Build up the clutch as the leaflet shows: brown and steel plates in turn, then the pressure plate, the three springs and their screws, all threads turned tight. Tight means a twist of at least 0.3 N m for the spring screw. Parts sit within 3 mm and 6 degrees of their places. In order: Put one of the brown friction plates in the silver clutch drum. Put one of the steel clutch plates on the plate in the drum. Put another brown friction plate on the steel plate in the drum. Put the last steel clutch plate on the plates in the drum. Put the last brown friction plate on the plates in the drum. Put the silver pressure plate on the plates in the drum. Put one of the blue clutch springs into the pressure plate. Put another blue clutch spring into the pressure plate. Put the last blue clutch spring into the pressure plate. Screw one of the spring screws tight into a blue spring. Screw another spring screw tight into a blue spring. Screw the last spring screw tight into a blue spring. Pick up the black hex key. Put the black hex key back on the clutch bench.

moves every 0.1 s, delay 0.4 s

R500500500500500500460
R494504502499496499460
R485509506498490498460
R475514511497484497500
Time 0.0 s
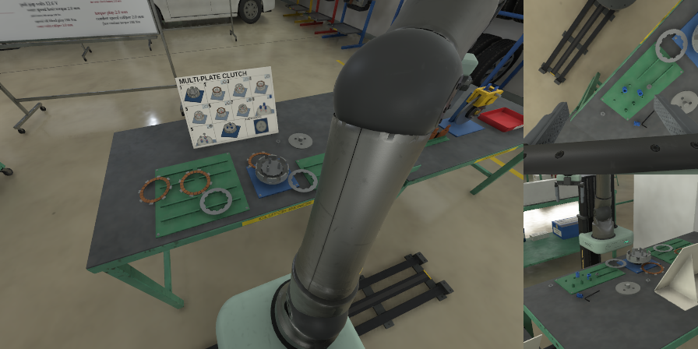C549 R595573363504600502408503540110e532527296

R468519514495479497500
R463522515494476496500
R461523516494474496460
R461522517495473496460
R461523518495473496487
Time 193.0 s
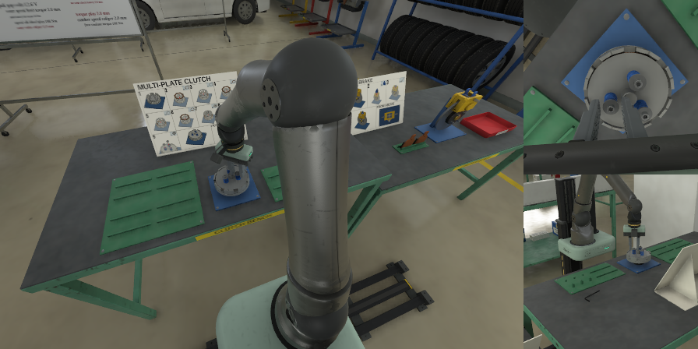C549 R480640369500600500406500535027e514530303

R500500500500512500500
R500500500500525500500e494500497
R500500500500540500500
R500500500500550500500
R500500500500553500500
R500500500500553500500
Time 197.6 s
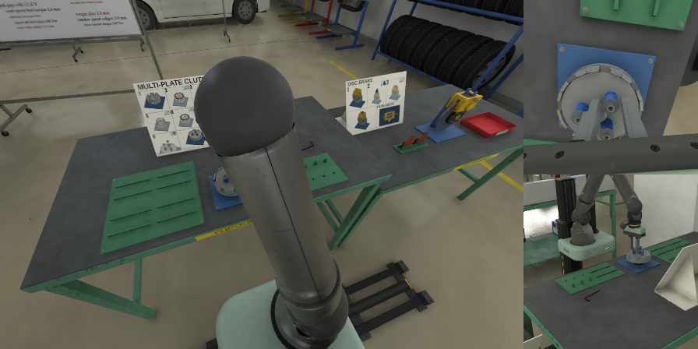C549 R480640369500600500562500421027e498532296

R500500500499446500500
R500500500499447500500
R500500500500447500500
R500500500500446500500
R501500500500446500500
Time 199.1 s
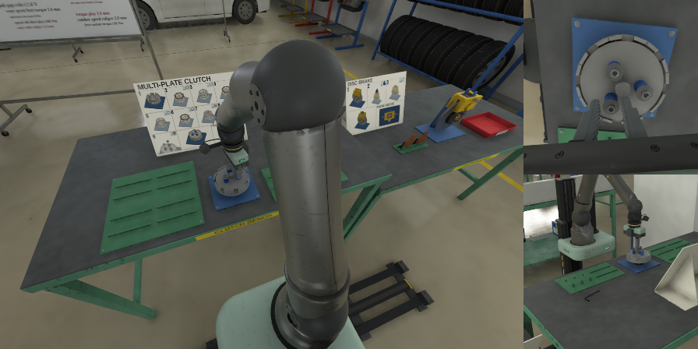C549 R480640369501600500441501581027e511530302

R499500500500499500500
R500500500500500500500
hold
R500500500500502500473
R500500500500508500500
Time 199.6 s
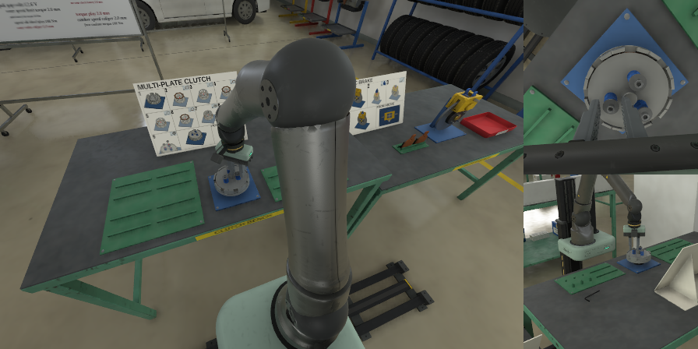C549 R480640369500600500406500535027e514530303

R500500500500517500500
R500500500500531500500
R500500500500544500500
R500500500500549500500
R500500500500550500500
R500500500500551500500
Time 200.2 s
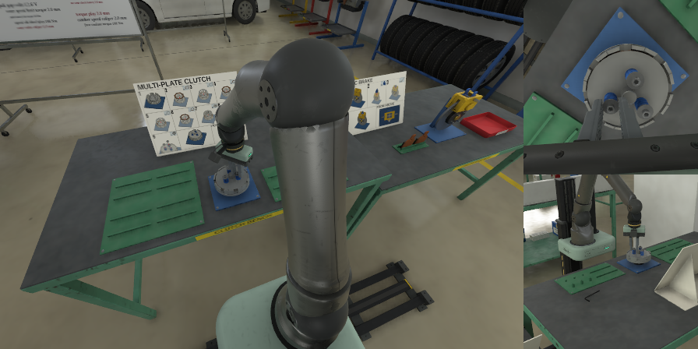C549 R480640369500600500412500547019e513530303

R500500500500551499500
R500500500500550499500
R500500499500550500500
R500500499500551500500
R500500499500550500500e490500495
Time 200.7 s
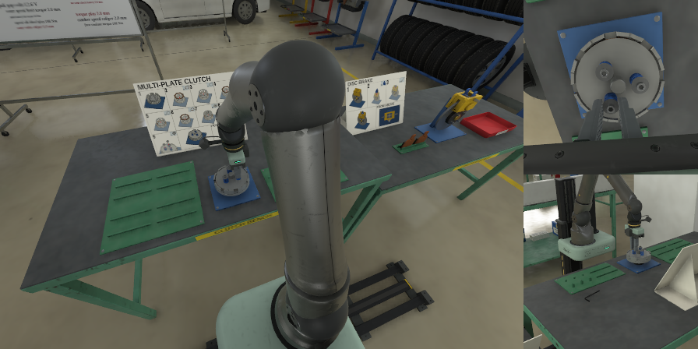C549 R480640369500600500483500598019e510530301

R500500499500550500500
R500500499500551500500
R500500499500550500500
R500500499500550500500
R500500499500551500500
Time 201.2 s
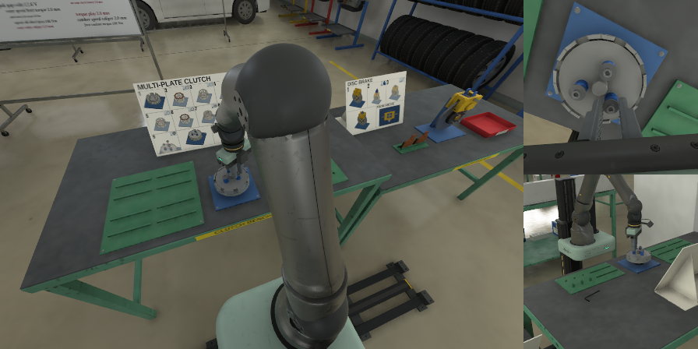C549 R480640369500600500571500570019e506530299

R500500499500550500500
R500500499499550500500
R500500499499550500500
R500500499500551500500
R500500500500551500500
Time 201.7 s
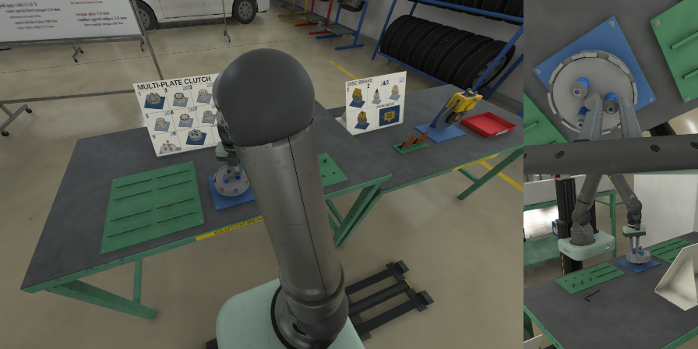C549 R480640369500600500598500481019e502531298

R500500500500551500500e486504495
R501500500500551499500
R500500499500550499500
R501500500500547500500
R500500499500529500500
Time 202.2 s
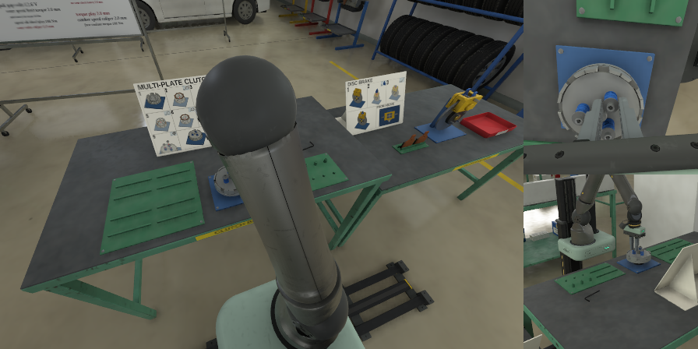C549 R480640369500600500541500409020e498532296

R500500500500510500500
hold
hold
R500500500500496500510
R500500499500490500507
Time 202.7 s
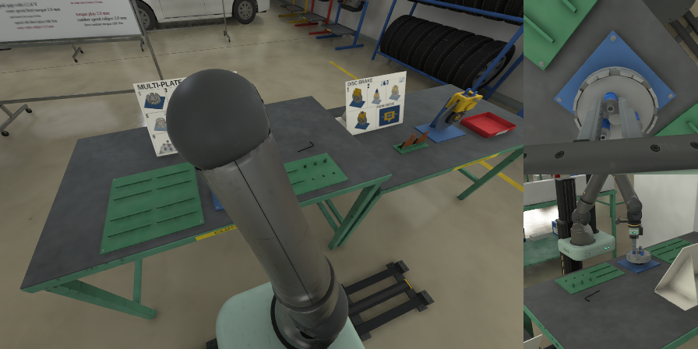C549 R480640369500600500460500408020e491534293

R500500500500477500500
R500500500500464500500
R500500500500458500500
R500500500500457500500
R500500500500457500500
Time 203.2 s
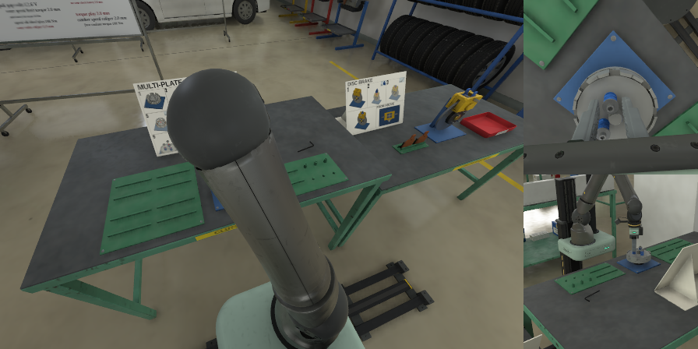C549 R480640369500600500466500406027e492533293

R500500500500457500500
R500500500499457500500
R500500500499460500500
R500500500500475500500
hold
